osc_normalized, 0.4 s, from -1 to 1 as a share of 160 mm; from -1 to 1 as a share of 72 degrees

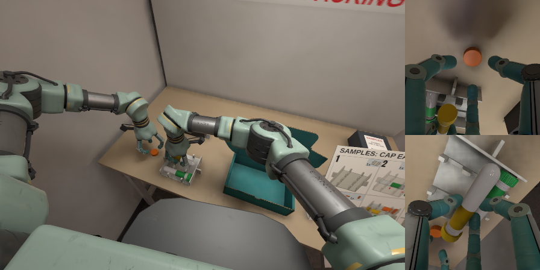R 436 178 74, 0 0 -100, -98 19 0, 23, tips 0 -24 147, 13 11 144, -13 11 144. L 490 331 62, -1 -2 -100, 80 60 -2, 51, tips 0 33 146, 29 -17 146, -29 -17 147. Base. Camera 103 18 664, 63 12 -77, 19 -98 0

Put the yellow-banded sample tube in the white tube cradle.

[-0.003, 0.001, -0.003, 0.000, 0.000, 0.000, 0.89, 0.000, 0.000, 0.000, 0.000, 0.000, 0.000, 0.000, 0.000, 0.000, -0.003, 0.004, -0.002, 0.000, 0.000, 0.000, 0.28, 0.000, 0.000, 0.000, 0.000, 0.000, 0.000, 0.000, 0.000, 0.000, 0.000, 0.000, 0.000]
